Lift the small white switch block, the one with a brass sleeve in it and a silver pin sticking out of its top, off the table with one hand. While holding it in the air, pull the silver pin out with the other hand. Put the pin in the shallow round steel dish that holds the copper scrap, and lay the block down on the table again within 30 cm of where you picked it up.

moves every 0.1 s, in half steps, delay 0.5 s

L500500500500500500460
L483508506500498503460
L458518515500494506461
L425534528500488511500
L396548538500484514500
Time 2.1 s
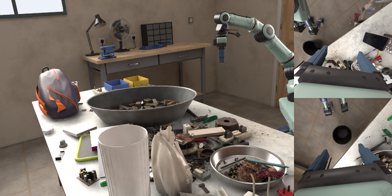C517 R599561609500600500472500404094e666529629 L642558471500600500472500404094e685511531

L376558544500480517500
L366562548500480520500
L362562549500478520500
L362562549500478520500
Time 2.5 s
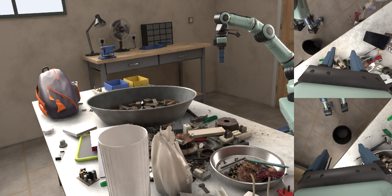C517 R599561609500600500472500404094e666529629 L639559472498600500474500404047e685511531

L362562549500478520500
L362562549500478520500
L362562549502478521500
L362562549502478521500
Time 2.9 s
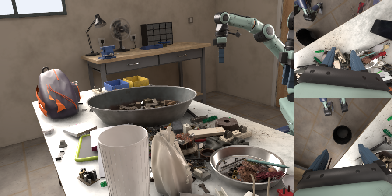C517 R599561609500600500472500404094e666529629 L620568478490599499484498401047e682512530

L360562548499480521500
L360562548499480521500
L360562548499480521500
L360560548500478523500
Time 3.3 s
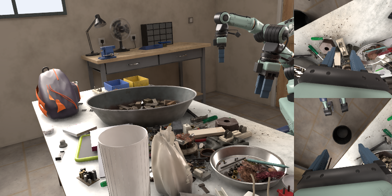C517 R599561609500600500472500404094e666529629 L599578486480598498496497400047e676514527

L365560547500478520500
L366558545500478520500
L382552541500482517500
L401544532499484516500
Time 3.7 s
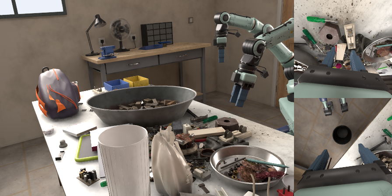C517 R599561609500600500472500404094e666529629 L577588494470595495508497400047e666519523

L434530522
L463516512499494507500
hold
hold
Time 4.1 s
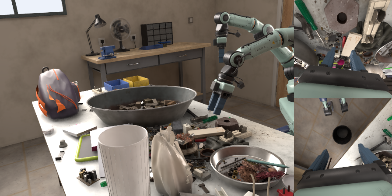C517 R599561609500600500472500404094e666529629 L556597501461592491520499402047e653526520

hold
L499504499
L490518499
L482536499
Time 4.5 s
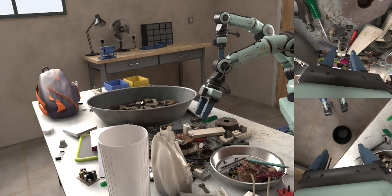C517 R599561609500600500472500404094e666529629 L545602505456589488526500403047e644533521

L475548497
L473552496
L476548493
L479546493
L479542493
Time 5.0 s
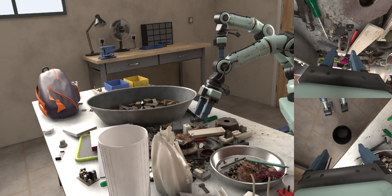C517 R599561609500600500472500404094e666529629 L545603505456589488526500403047e642534521

L480538495e482530490
L486528497
hold
hold
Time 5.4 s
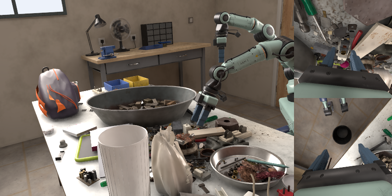C517 R599561609500600500472500404094e666529629 L541610505456589488526500403047e639538521

hold
hold
L500500500500500500460
L500500500500500500460
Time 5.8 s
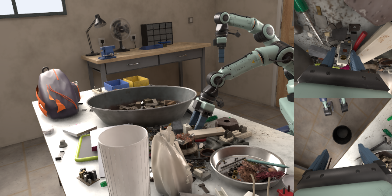C517 R599561609500600500472500404094e666529629 L538617504456589488525500403047e635544519

L500500500500500500460
L500500500500500500490
L500500500500500500490
L500500500500500500490
hold
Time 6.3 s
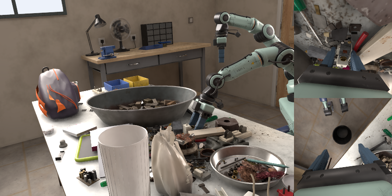C517 R599561609500600500472500404094e666529629 L538617504456589488526500403046e635544519

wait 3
R496504493499492504470 L503472500
R491510486497484511500 L504444501
R484514476496474518500 L506408503499502501500
R481518470495466523500 L507390507499506501500
R477520466495462526500 L511400517499518501500
R476522465495460526500 L516420527497532503500
R476522462493458527500 L519452535497542503500
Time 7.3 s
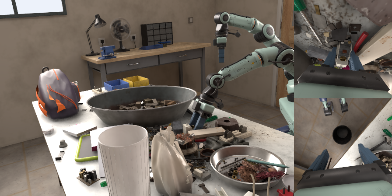C517 R598561609500600500473500404083e666529629 L538617504456589488526500403041e635544519

R477522463493458527500 L520474539497548506500
R477522463492458528500 L519490541496550504500
R477522461493458527500 L519496541496552504500
R477522461493458527500 L520498542496552504500
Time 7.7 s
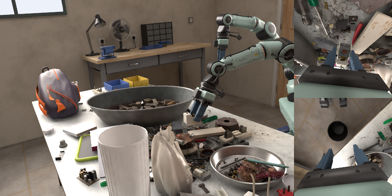C517 R596564605489599497489495401064e670526632 L539602505455589489523500403041e639539520

R477522461493460527500 L522496541496552504500
R478520462492460528500 L522498541497552506500
R480520461492460528500 L522496541497552506500
R478520462493458527500 L522496541496552504500
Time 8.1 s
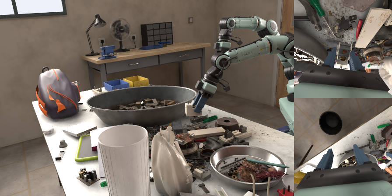C517 R592567599477597489512492401064e673524635 L542595510452588499499498400041e644534519

R480520461493458527500 L523496542496552504500
R478520462493458527500 L523498542496552504500
R480520461493458527500 L523498542496552504500
R480520461493460527500 L523498542496552504500
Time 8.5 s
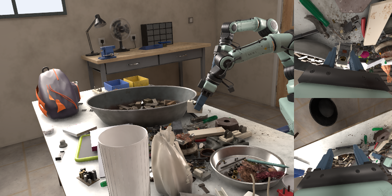C517 R588571593466592479535492407064e675523638 L545595517451587510471495404041e647532518

R481520459493460527500 L524498541496552504500
R481520459492458528500 L524498541496552504500
R483520461492458528500 L524498541496552504500
R483520461493458527500 L524498541496552504500
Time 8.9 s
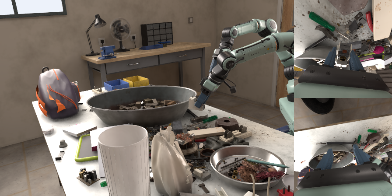C517 R585574586459584466559496419064e675523642 L549595524454586523443492418041e649531516

R483520461493458527500 L524498541496552504500
R483518461493460527500 L526498539497552503500
R484518465495462526500 L526498539496552504500
R487514470495468523500 L526498539497552506500
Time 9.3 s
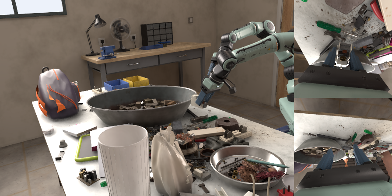C517 R582578580456577453575504434064e672526645 L553594530460586533423488438041e650531516

R491512477496476516500 L526498539497552506500
R494506486496484510500 L526498537496552504500
L526498537496552504500
L526498537496552504500e483518495
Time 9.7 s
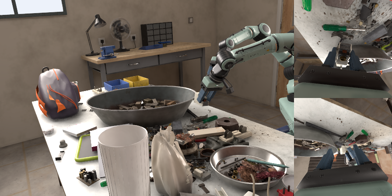C517 R579580574457569442586512450064e668530647 L556594536468586540410486459041e649532515

L526498537496552504500
L526498537497552503500
L526498534497548503500
L522498529497540503500
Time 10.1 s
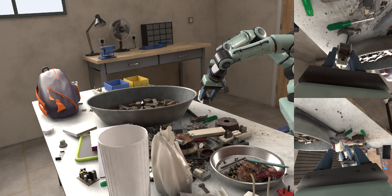C517 R577582570459564434591520463064e663535650 L560594542478586546402483486041e647533515

L517498522497532503500
L510498513
hold
hold
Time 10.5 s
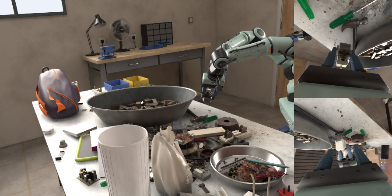C517 R577582570460563433591521465064e663535650 L564594548490587549403480515041e645536514

hold
R490518482501498501500
R480534466
R470548451501496501500
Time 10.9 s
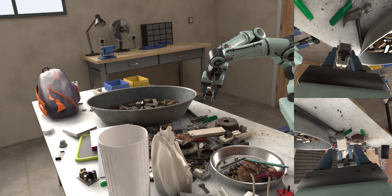C517 R577582570460563433591521465064e663535650 L567593552498587549408479534041e643538515

R467552445
R470546448
R476542456
R484528470
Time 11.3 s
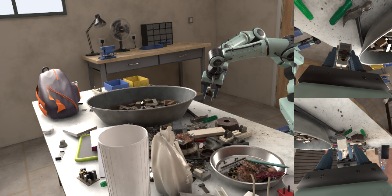C517 R576584568460563433591521465064e661537649 L568593552499587549409479535041e642538515

hold
hold
hold
hold
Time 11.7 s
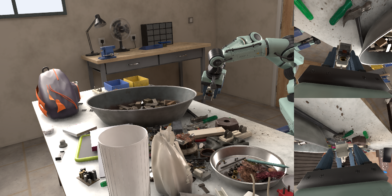C517 R571592560461563433592521467064e655543642 L567593552499587549409479535041e643538515

R500500500500500500460
R500500500500500500460
R500500500500500500460
R501500499500500500490
R501500499500500500490 L499500501501500501500
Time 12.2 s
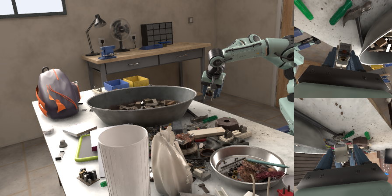C517 R570594558461563433592522466064e653544641 L567593552499587549409479535041e643538515

R501500499500500500490
hold
hold
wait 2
L500500500500500500515
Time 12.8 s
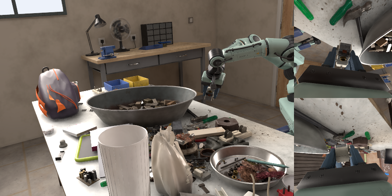C517 R570594558460563433592522466046e653544640 L568594552499587549409479535041e643538515

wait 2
L500500500
L501490499496498501500
L503474497490496504500
L504452496480492509500
L507436496472490512500
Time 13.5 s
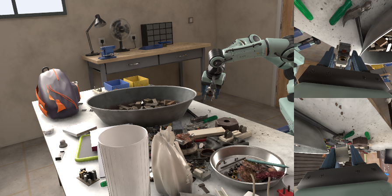C517 R570594558461563433592522466046e653544640 L568593552499587549409479536056e643538515

L509438503465488513466
L513452515461488515500
L516472527461490515500
L516486535461490515500
L514492534465492513500
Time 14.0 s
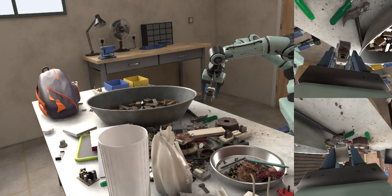C517 R570594558461563433592522466046e653544640 L568589552496590543409479535056e646533517

L512496528472494512500
L507496518482496507500
hold
L501500504
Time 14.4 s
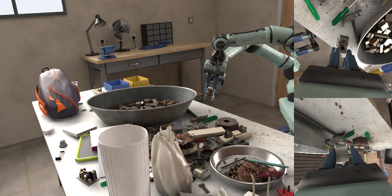C517 R570594558461563433592522466046e653544640 L570582554486596524408479533022e651526523

hold
hold
hold
L500508500499500501500
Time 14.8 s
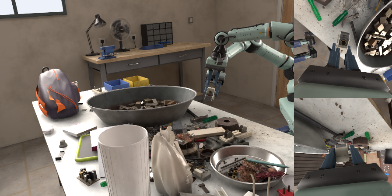C517 R570594558461563433592522466046e653544640 L572581558480598509408478533022e653524526

L500518500
L499526501497502500500
L497526500
hold
L500510500
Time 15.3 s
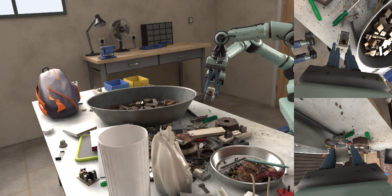C517 R570594558461563433592522466046e653544640 L572581559480598508408479533022e653524526

hold
hold
hold
L500500500500500500478
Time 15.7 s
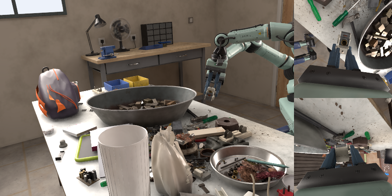C517 R570594558461563433592522466046e653544640 L572584559480598507408479534022e653525526

hold
hold
hold
hold
